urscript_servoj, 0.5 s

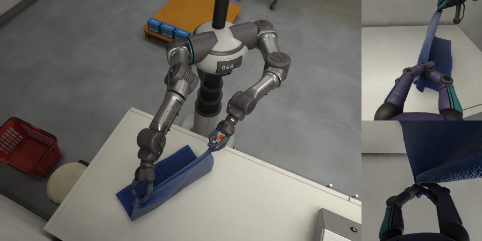R joints 118 10 -52 51 -115 27 61, 517 -469 169, 69 -45 -57, 55 84 1, 0, tips 0 -9 95, 8 2 96, -8 1 96. L joints 101 -12 88 55 88 32 -76, 435 -211 169, 45 -75 -48, -86 -52 0, 0, tips 0 4 95, 8 13 90, -8 -4 98. Torso joints 274. Camera 735 -425 884, -51 18 -84, 33 94 0
servoj([2.0541, 0.1704, -0.9026, 0.8908, -1.9997, 0.4691, 1.0629]) # right
rq_move(255) # right
set_thumb([0.000, -0.009, 0.095]) # right
set_index([0.008, 0.002, 0.096]) # right
set_middle([-0.008, 0.001, 0.096]) # right
servoj([1.7553, -0.2065, 1.5367, 0.9522, 1.5441, 0.5630, -1.3199]) # left
rq_move(255) # left
set_thumb([0.000, 0.004, 0.095]) # left
set_index([0.008, 0.013, 0.090]) # left
set_middle([-0.008, -0.004, 0.098]) # left
set_torso([0.274])

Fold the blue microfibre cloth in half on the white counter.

servoj([1.9698, 0.2586, -0.6926, 0.7914, -1.8788, 0.2960, 0.7901]) # right
set_thumb([0.000, 0.014, 0.079]) # right
set_index([0.008, -0.018, 0.084]) # right
set_middle([-0.008, -0.017, 0.084]) # right
servoj([1.7001, -0.2376, 1.4658, 0.8511, 1.4706, 0.5084, -1.2487]) # left
set_thumb([0.000, -0.018, 0.078]) # left
set_index([0.008, 0.020, 0.084]) # left
set_middle([-0.008, 0.017, 0.084]) # left
